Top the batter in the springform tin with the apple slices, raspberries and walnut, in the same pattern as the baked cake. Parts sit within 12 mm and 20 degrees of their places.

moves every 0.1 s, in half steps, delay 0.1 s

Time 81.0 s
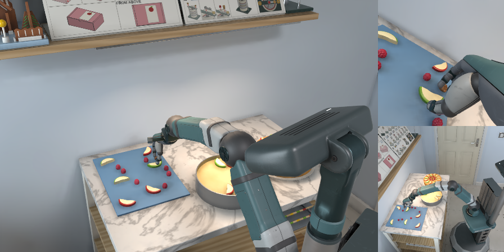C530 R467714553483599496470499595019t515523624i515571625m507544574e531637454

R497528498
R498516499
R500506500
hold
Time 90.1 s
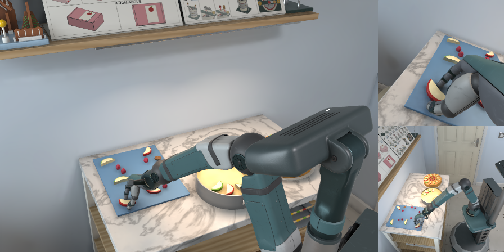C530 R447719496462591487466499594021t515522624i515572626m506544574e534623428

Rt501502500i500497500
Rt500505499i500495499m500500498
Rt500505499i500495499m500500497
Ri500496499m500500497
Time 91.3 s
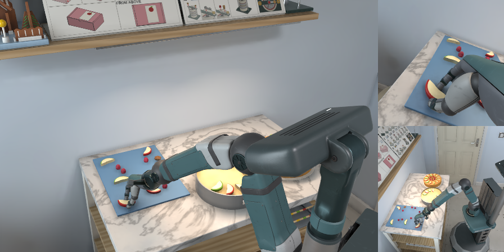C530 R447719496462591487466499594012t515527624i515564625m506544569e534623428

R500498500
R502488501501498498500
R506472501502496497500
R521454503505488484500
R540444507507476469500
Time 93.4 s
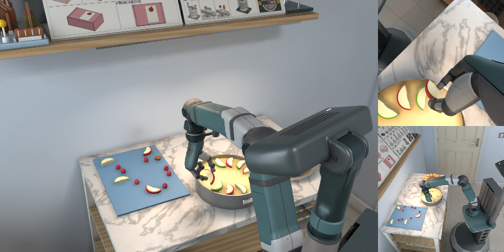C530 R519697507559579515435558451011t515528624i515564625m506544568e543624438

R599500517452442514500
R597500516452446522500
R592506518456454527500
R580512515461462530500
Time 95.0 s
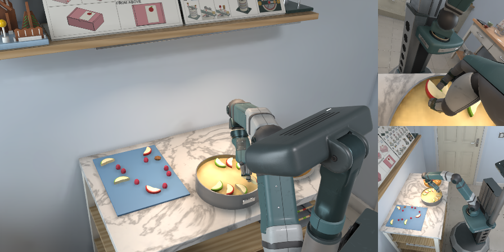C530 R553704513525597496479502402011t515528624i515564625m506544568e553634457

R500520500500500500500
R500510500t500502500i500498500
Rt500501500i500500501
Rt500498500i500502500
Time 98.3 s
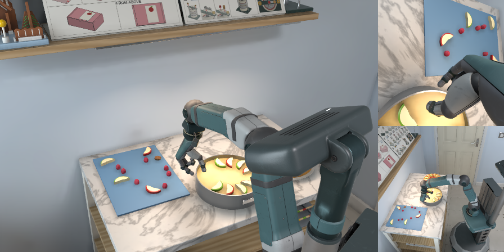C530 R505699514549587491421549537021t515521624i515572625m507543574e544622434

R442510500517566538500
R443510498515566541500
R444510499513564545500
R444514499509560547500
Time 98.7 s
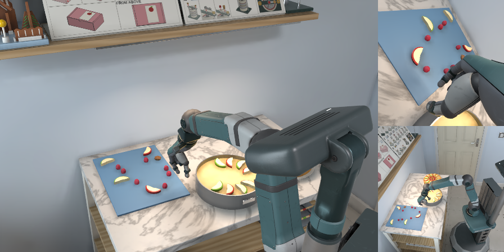C530 R492701514519597486440523577021t515521624i515572625m507543574e546620428

R445518498506558552500
R448522497503554553500
R453524497502548552500
R462526498499536544500
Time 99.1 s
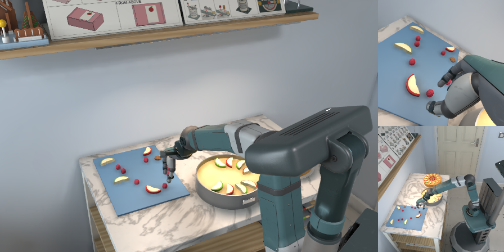C530 R479704514478597491473503596021t515521624i515572625m507543574e547619424

R473526498499524530500
R487518499500512516500
hold
hold
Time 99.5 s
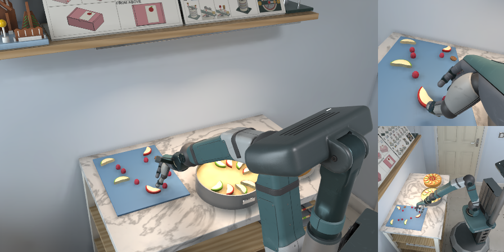C530 R472709514455589497492499600021t515521624i515572625m507543574e546619425

R500500500
hold
R496506500
R488518500500498500500
R482528499
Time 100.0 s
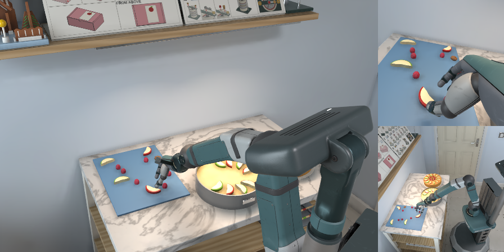C530 R471710514455589497492499600021t515521624i515572625m507543574e545620425

R479534499500496500500
R485532498
R493528500
R498520499
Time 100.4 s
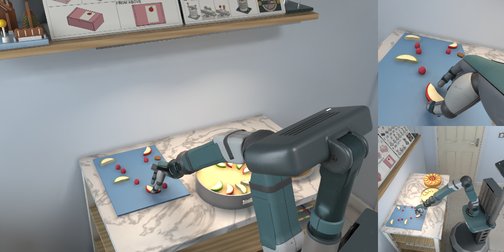C530 R468717513455589496490499599021t515521624i515572625m507543574e542621429

R500514500
hold
R500502500
Rt500506500i500494500
Rt500501500i500497500
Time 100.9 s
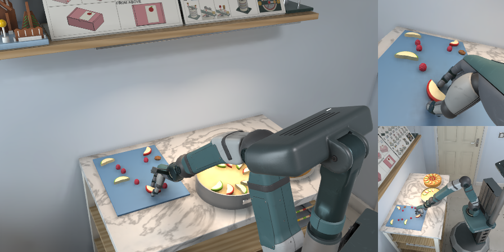C530 R468719513455589496490499599021t515521624i515572625m507543574e541622430

Rt500504500i500496499m500500498
Rt499504500i500496499m500500497
Rm500500497
Rm500500497
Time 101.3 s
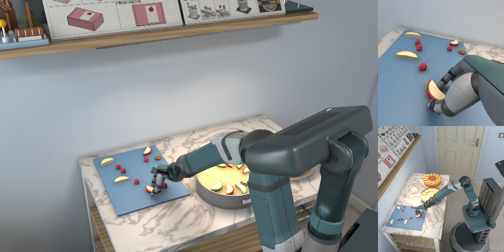C530 R468719513455589496490499599015t516525624i515567625m507543572e541622430

Rt499503499i500498500
Rt500503499m500500498
Ri500498500
Ri500497500
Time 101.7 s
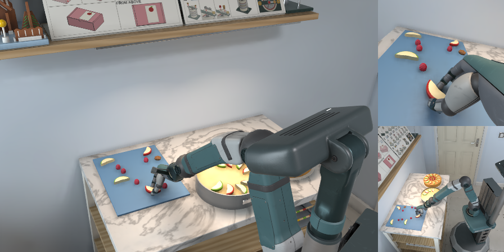C530 R468719513455589496490499599013t515527624i515566625m507544569e541622430

hold
Rt500503500
R502488501
R503474502t500504500i501497499
R518450509500504500500i501496499
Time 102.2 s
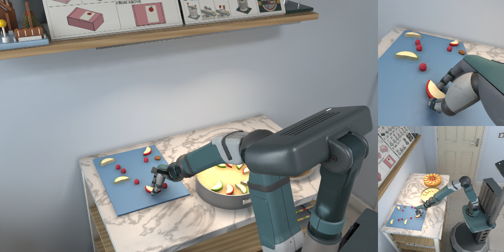C530 R468718513455589496490499599012t515527624i515565625m507543568e541622430

R541436517498508499500
R571438529498514496500
R594450537496520495500
R609464544496522495500
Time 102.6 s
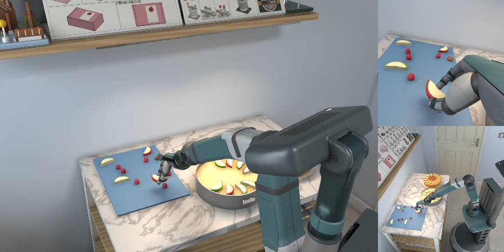C530 R476707517455589498495500600012t515528624i516565625m507543568e547619424

R614474547496524495500
R617482549496524495500
R617486549496526495500
R612490546495524497500
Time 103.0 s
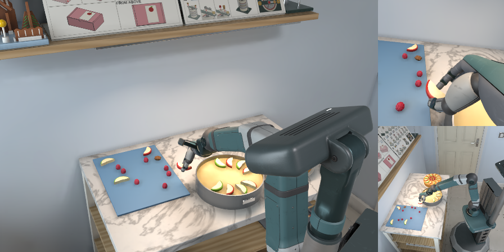C530 R499701526458591502512503599012t515528624i516565625m507543568e552618421

R603494543497522498500
R577502532498516496500
R550504521499510497500
R526504511
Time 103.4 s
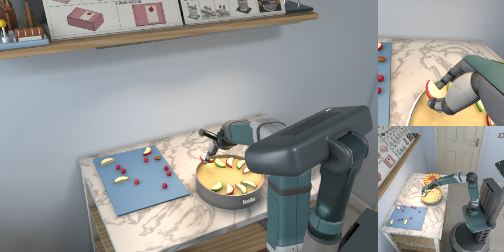C530 R518699534460591506527506596012t515528624i516565625m507543568e555618423

hold
hold
hold
R501516498500496496500
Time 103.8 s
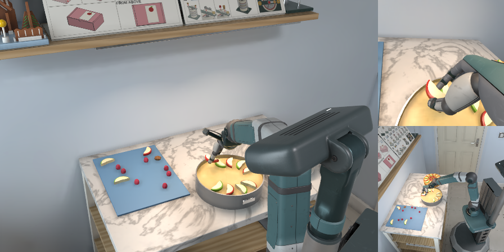C530 R521700536461592507529505596012t515528624i516565625m507543568e555618424

R501532498501492494500
R500538500
R500536500499498497500t502504499i500496499
R501526498
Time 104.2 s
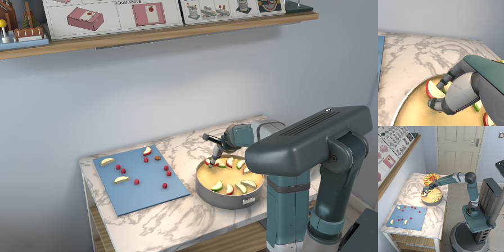C530 R521705535463593506526504597012t515528624i516565625m507543568e554619426

R500516500t501503499i500497499
Rt499501500i500499500
Rt499499500i500501500
Rt499497500i500503500
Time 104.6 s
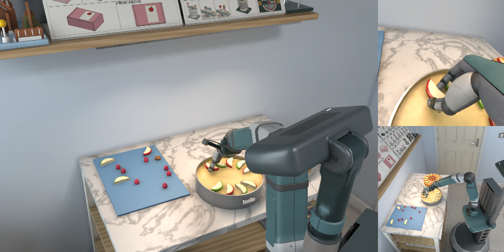C530 R521709535463593505525504597012t516527624i515565625m507543568e554619427

Rt500496500i501504500
Ri500503500
Rm500500503
Rm500500504
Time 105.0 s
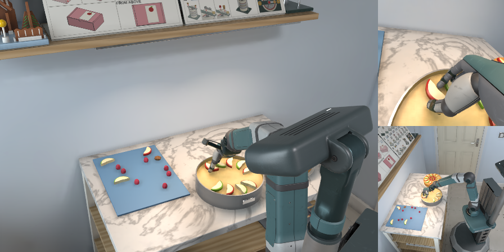C530 R521709535463593505525504597018t515524624i516569625m507543568e554619427

Rm500500504
hold
Rm500500502
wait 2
R500488500
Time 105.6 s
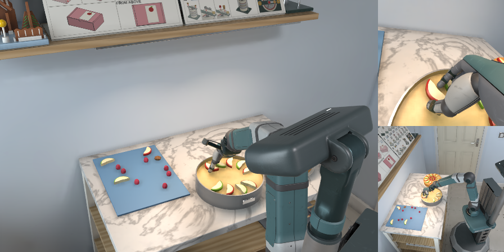C530 R521709535463593505525504597018t515523624i515570625m507543574e554619427

R495472501500498500500t500499500i500502500
R471458506502494501500
R441454514502490501500
R409466520502486501500t500499500
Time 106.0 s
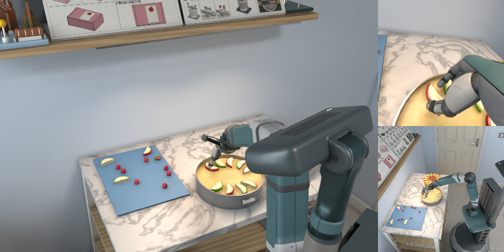C530 R519704536463593505524504597020t515523624i515571625m507543574e554619426

R387482526502482504500
R374496527502482504500
R371502525502482504500
R372506524502482504500
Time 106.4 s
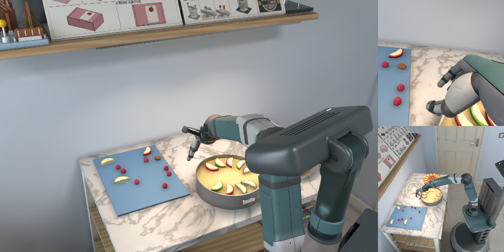C530 R498699541461592502512503599021t515522624i515572625m507543574e548622433

R369510524504484505500
R371514525504486505500
R371514525504486505500
R372516526502486504500
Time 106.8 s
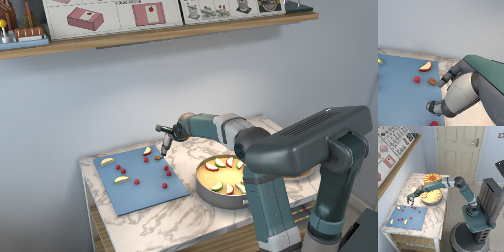C530 R472701546459591498500502600021t515522624i515572625m507543574e538629444

R372518526501488505500
R373520525501490505500
R376520524503490507500
R383520524504490505500
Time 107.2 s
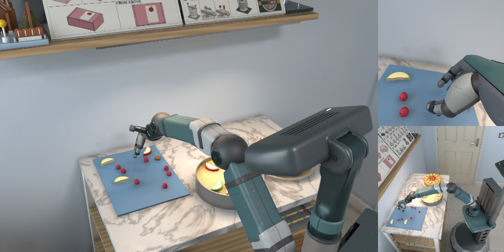C530 R445704552458590495491501600021t515522624i515572625m507543574e524641455

R396520522502492504500
R424518515502494504500
R453514509
R479504504
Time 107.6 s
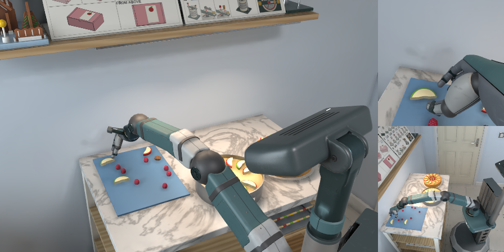C530 R424709556456590493484500599021t515522624i515572625m507543574e512660463

R492502502
hold
hold
R495510504
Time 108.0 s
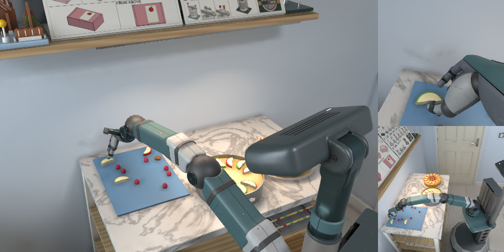C530 R421709557455589494484499599021t515522624i515572625m507543574e510664464

R490524508500500500500
R487534511
R485534510
R491530507
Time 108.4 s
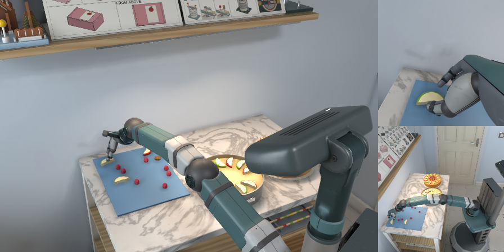C530 R420713558455589493484499599021t515522624i515572625m507543574e508668466

R496526502
R500514500
R500508500
R500504500
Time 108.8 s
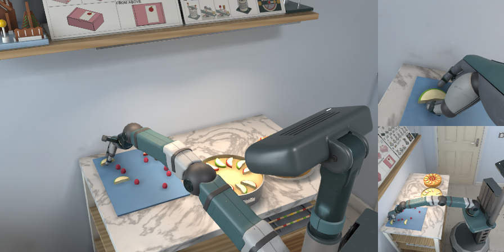C530 R418719559455589493484499599021t515522624i515572625m507543574e507672467

hold
hold
Rt500506500i500495500
Rt500502500i500498500
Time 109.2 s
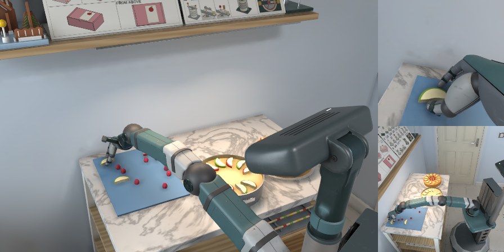C530 R418719559455589493484499599020t515522624i515571625m507543574e507672467

R500502500t500505499i500496499m500500498
Rt500505500i500495500m499500501
Rt500504500i500496500
Ri500500501
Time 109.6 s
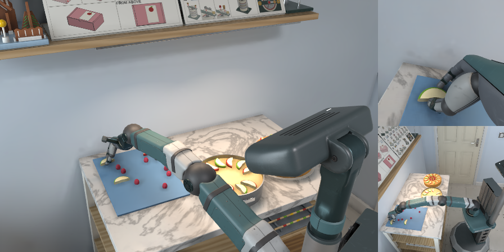C530 R418719559455589493484499599013t516527624i515567625m506543574e507672467

Ri500498499m500500499
Ri500497499m500500497
Rt499504499i500495499
Rm500500497
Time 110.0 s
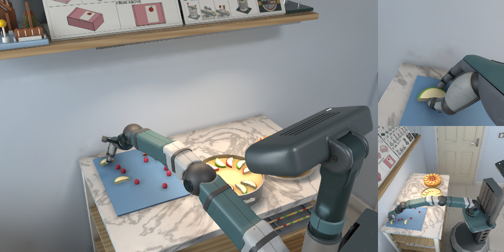C530 R418719559455589493484499599012t516528625i515566625m506543572e507672467

Rm500500497
Rt500504499
Rm500501498
R502498501
R502488501
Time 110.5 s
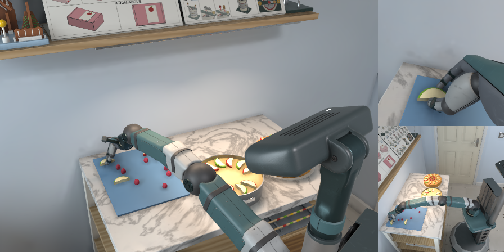C530 R418719559455589493484499599012t516528624i515565625m506544569e507672467

R507472500
R530456492
R560446485499502497500
R593450476500504496500
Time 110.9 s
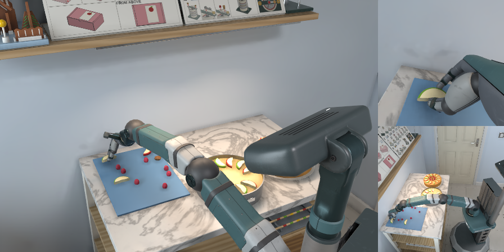C530 R423713558455589494484499599012t516528624i515566625m506544568e509667466

R612462472500506496500
R622472468499508495500
R626480468499508495500
R626486468498508492500
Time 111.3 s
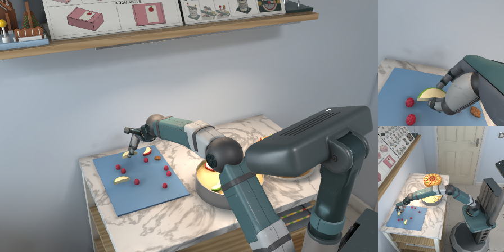C530 R446705552458591496489499599012t516528624i515566625m506544568e522643456

R626486468498510492500
R628488469497510493500
R628490469499512495500
R628490469497512493500
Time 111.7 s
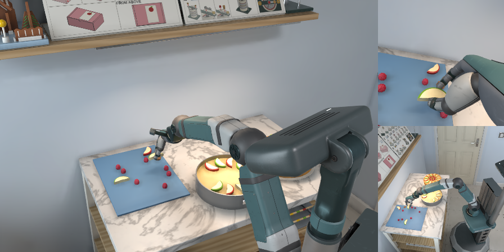C530 R472703545461592499497500600012t516528624i515566625m506544568e536629445

R628490469498512492500
R630494470497514493500
R630494470497516493500
R630494470497516493500
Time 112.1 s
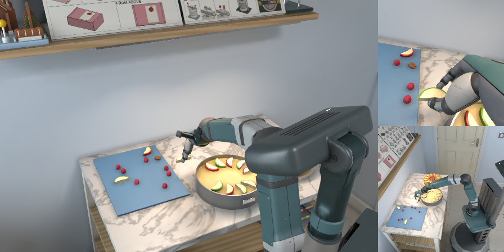C530 R498701538464593502507500600012t516528624i515566625m506544568e548621433

R630494470497518493500
R631496471497520493500
R631496471497520493500
R631496471497522493500
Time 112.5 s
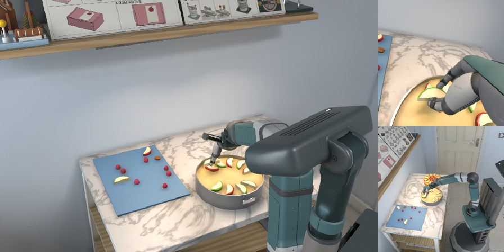C530 R525700531468595505520501598012t516528624i515566625m506544568e555618421

R631498471494522494500
R623500473494522494500
R612502476496520495500
R586502481498516496500
